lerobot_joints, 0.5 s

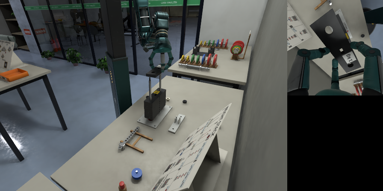R joints 95 18 110 -11 -90 -163, 22 -433 323, 3 -1 -100, 43 90 0, 51, tips 0 -25 148, 46 26 153, -21 12 149. Torso joints 837. Base. Camera -369 -1132 636, 32 80 -51, 92 -39 -4
{"j1.pos": 95.4, "j2.pos": 18.1, "j3.pos": 110.4, "j4.pos": -11.4, "j5.pos": -89.9, "j6.pos": -163.3, "grip.pos": 35, "thumb_x.pos": 0.0, "thumb_y.pos": -24.8, "thumb_z.pos": 147.9, "index_x.pos": 45.7, "index_y.pos": 26.4, "index_z.pos": 152.8, "middle_x.pos": -20.9, "middle_y.pos": 12.1, "middle_z.pos": 148.6, "t1.pos": 837.5, "forward.pos": 0.0, "left.pos": 0.0, "turn_left.pos": 0.0}

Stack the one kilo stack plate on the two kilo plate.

{"j1.pos": 97.4, "j2.pos": 14.6, "j3.pos": 112.1, "j4.pos": -10.4, "j5.pos": -88.0, "j6.pos": -164.8, "grip.pos": 25, "thumb_x.pos": 0.0, "thumb_y.pos": -12.1, "thumb_z.pos": 141.9, "index_x.pos": -0.3, "index_y.pos": -0.6, "index_z.pos": 132.8, "middle_x.pos": 0.9, "middle_y.pos": -0.8, "middle_z.pos": 135.4, "t1.pos": 837.8, "forward.pos": 0.0, "left.pos": 0.0, "turn_left.pos": 0.0}
